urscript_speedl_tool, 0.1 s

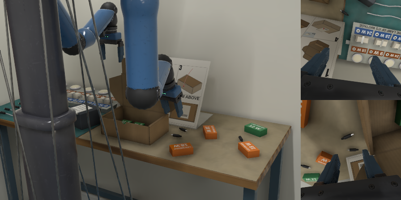R 74 556 1446, 20 94 27, -79 -1 61, 52. L -195 413 1798, 0 100 0, -86 0 51, 94. Base. Camera 670, -1 33 94, 100 3 0

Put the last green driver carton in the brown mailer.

speedl(in_tool([-0.116, -0.189, 0.051, 0.09, 0.03, 0.20]), a=5) # right
rq_move(113) # right
speedl(in_tool([0.000, 0.000, 0.000, 0.00, 0.00, 0.00]), a=5) # left
rq_move(0) # left
set_base([0.000, 0.000, 0.00])
